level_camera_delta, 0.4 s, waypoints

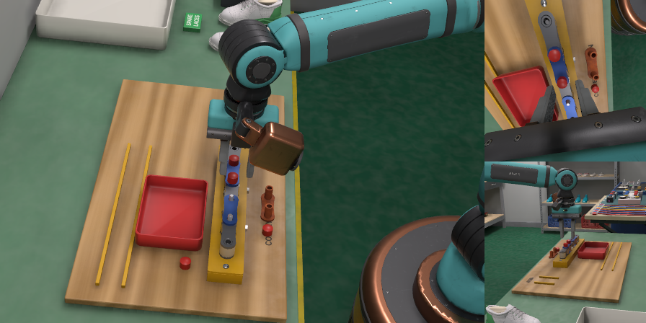R 79 867 1042, 0 100 0, 100 0 -4, 34. Camera 972, 6 63 77, 99 -10 0

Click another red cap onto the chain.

R551513450500499500500
